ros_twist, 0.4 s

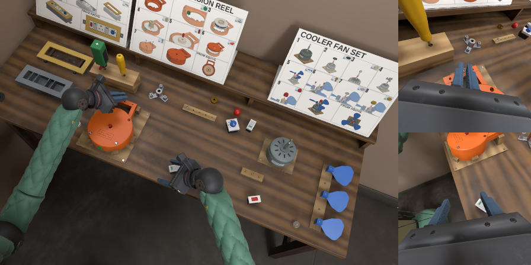R 670 -24 101, 7 72 -69, 99 -11 -1, 72. L 870 268 94, 69 -39 -61, -50 -87 -1, 8. Base. Camera 350 -184 1201, 42 10 -90, 41 -91 9

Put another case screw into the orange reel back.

right_twist: {linear: {x: 0.000, y: 0.000, z: 0.000}, angular: {x: 0.00, y: 0.00, z: 0.00}}
right_gripper: {position: 0.072}
left_twist: {linear: {x: 0.000, y: -0.001, z: -0.034}, angular: {x: 0.00, y: 0.00, z: 0.00}}
left_gripper: {position: 0.000}
cmd_vel: {linear: {x: 0.000, y: 0.000}, angular: {z: 0.000}}
